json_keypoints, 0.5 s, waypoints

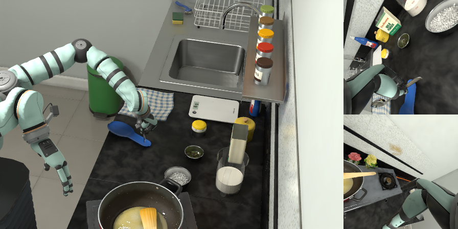R 462 -273 485, -1 1 -100, 79 -61 -1, 81, tips 13 -10 103, 18 89 104, 3 90 105. L 544 389 111, -37 8 -93, -78 -57 26, 0, tips 12 -34 104, 18 -42 105, 3 -46 105. Camera 841 -1091 1380, -10 78 -61, 98 17 6
{"right": {"points": [462.9, -274.0, 605.4, 422.5, -242.5, 485.9, 502.0, -304.1, 485.0], "thumb": [12.6, -10.3, 103.3], "index": [17.8, 89.0, 104.3], "middle": [3.4, 89.6, 105.3]}, "left": {"points": [588.7, 379.4, 222.0, 536.4, 383.5, 113.6, 552.0, 394.8, 108.4], "thumb": [11.8, -34.2, 104.2], "index": [18.0, -42.1, 105.1], "middle": [3.3, -45.7, 104.9]}}

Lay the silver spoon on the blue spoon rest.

{"right": {"points": [463.0, -273.9, 605.4, 422.6, -242.4, 485.8, 502.1, -304.1, 485.0]}, "left": {"points": [538.7, 468.0, 195.1, 519.7, 433.5, 81.3, 526.6, 451.6, 76.4], "thumb": [18.1, -61.3, 90.1], "index": [15.3, -22.6, 94.6], "middle": [3.9, -34.3, 98.2]}}
